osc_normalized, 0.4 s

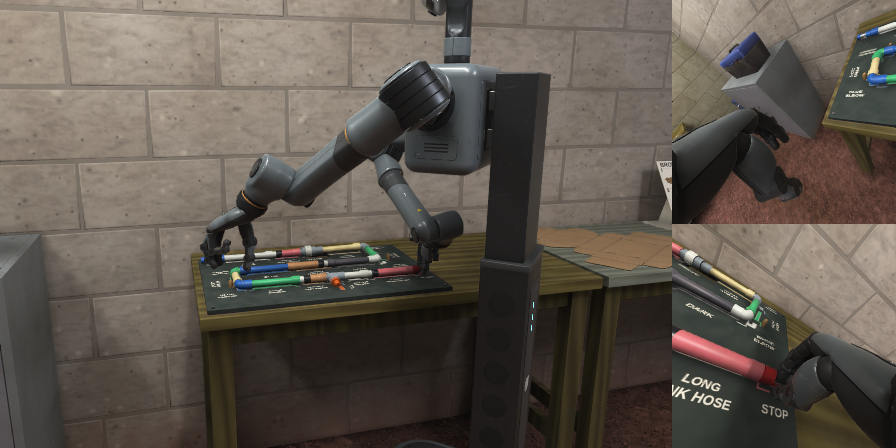R 170 -170 31, 17 -16 -97, 49 -84 23, 6, tips 17 36 123, 24 58 124, 6 58 124, -13 40 67. L 385 456 185, 0 1 -100, -99 -14 0, 56, tips 16 -11 123, 27 -83 124, 6 -83 124, -13 -40 67. Base. Camera -359 1380 543, 46 -86 -23, -88 -47 0

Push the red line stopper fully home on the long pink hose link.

[-0.038, -0.038, 0.187, 0.000, 0.000, 0.000, -0.03, 0.005, -0.139, -0.001, 0.015, 0.141, 0.000, 0.000, 0.147, -0.002, 0.000, 0.000, 0.000, 0.000, 0.000, 0.000, 0.000, 0.000, 0.000, -0.17, 0.000, 0.000, 0.000, 0.000, 0.000, 0.000, 0.000, 0.000, 0.000, 0.000, 0.000, 0.000, 0.000, 0.000, 0.000]
